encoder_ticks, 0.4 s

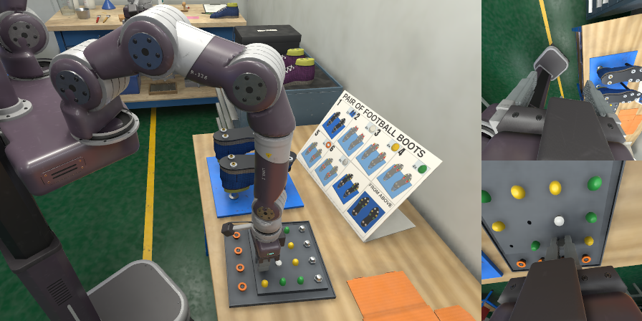R joints 59 62 30 85 5 3 -28, 242 -484 32, 0 0 -100, -57 -82 0, 14. L joints -9 12 3 123 0 42 44, 370 137 391, 0 0 -100, 57 -82 0, 94. Torso joints 890. Base. Camera -140 -749 724, 58 53 -62, 69 -72 3
2714,2759,2390,3012,2100,2078,1729,14,1944,2183,2083,3451,2049,2522,2548,94,890,0,0,2048

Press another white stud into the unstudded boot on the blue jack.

2706,2697,2390,3066,2087,2086,1749,0,1945,2183,2084,3451,2049,2522,2547,94,890,0,0,2048
